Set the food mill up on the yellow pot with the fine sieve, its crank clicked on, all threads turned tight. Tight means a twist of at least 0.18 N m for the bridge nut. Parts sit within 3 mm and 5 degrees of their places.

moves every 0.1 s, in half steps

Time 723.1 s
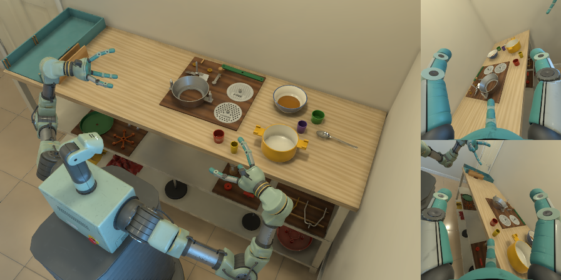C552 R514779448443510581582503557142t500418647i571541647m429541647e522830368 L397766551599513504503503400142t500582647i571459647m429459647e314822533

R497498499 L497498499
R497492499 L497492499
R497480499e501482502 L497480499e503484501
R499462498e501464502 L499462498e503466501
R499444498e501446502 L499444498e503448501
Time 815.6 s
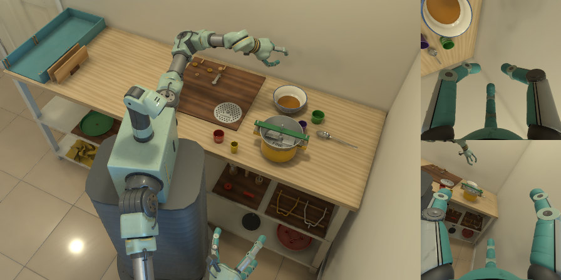C552 R518757360548510587587503452142t500418647i571541647m429541647e450807318 L570776587576556534472482594043t500530647i526485647m474485646e467769599

L403526640504464500500
L395530634503464501500
L388534628501464502500
L384540621499464503500e394478491
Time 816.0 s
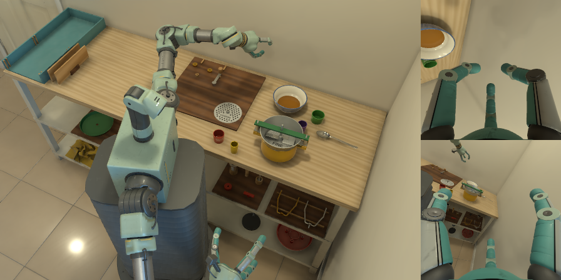C552 R518757360548510587587503452142t500418647i571541647m429541647e450807318 L554781610568556549454480587043t500530647i526485647m474485646e448763600

L379548615498464505500e403486488
L375556605496464506500
L374566597492464507500
L375578586486466509500
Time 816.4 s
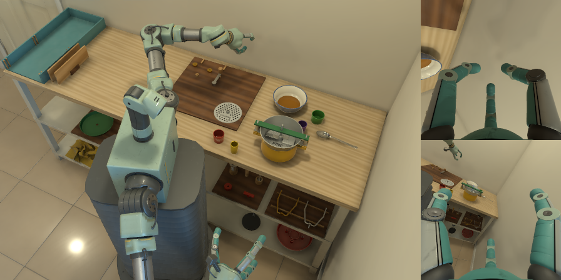C552 R518757360548510587587503452142t500418647i571541647m429541647e450807318 L535790627556558559439480577043t500530647i526485647m474485646e432761598

L378592579482466513500
L385606568472468517500
L392616560464470522500
L400624553449470528500
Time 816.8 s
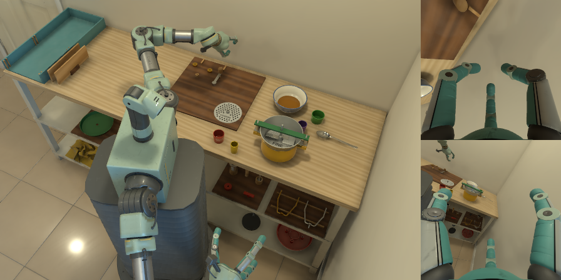C552 R518757360548510587587503452142t500418647i571541647m429541647e450807318 L516806639540570560427484567043t500530647i526485647m474485646e423761595

L406626546438472534500
L417614540429474538500
L427600534424478537500e572508520
L440580527427480534500e588514522
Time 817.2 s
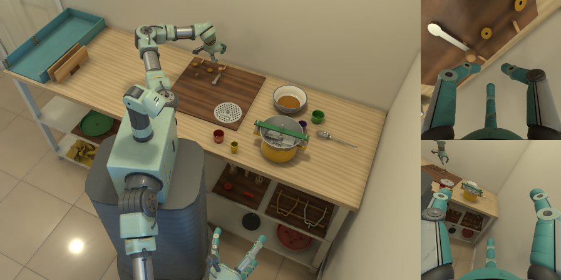C552 R518757360548510587587503452142t500418647i571541647m429541647e450807318 L502825645517592535420492560043t500530647i526485647m474485646e428761597

L452564520432484530500e598520520
L466552513448488522500e586524517
L478542509463492514500e571522512
L486528503479496508500
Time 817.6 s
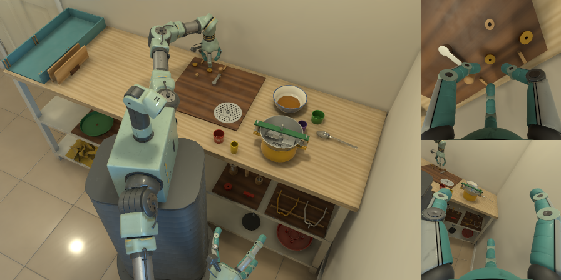C552 R519757360548510587587503452142t500418647i571541647m429541647e450807318 L495836647502600504417499555043t500530647i526485647m474485646e442764600

hold
hold
L496498500
hold
hold
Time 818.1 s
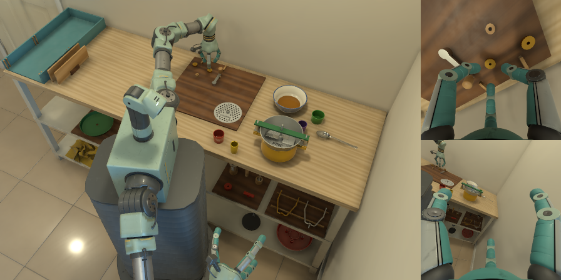C552 R518757360548510587587503452142t500418647i571541647m429541647e450807318 L494838647500600500416500555043t500530647i526485647m474485646e444765600

L497510499
L497526499
L499544496
L499556496
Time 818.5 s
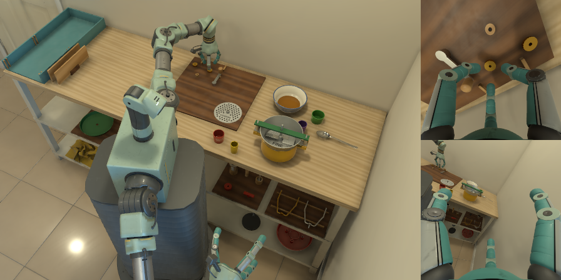C552 R518757360548510587587503452142t500418647i571541647m429541647e450807318 L494841647500600500416500555043t500530647i526485647m474485646e445766600

L499554498
L499546498
L497528499
hold
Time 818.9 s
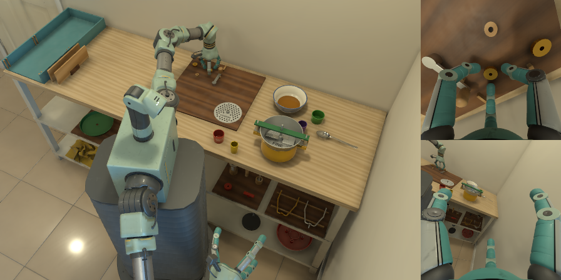C552 R519757360548510587587503452142t500418647i571541647m429541647e450807318 L494849647500600500416500555043t500530647i526485647m474485646e447768600

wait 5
L499496498
hold
L499496496
hold
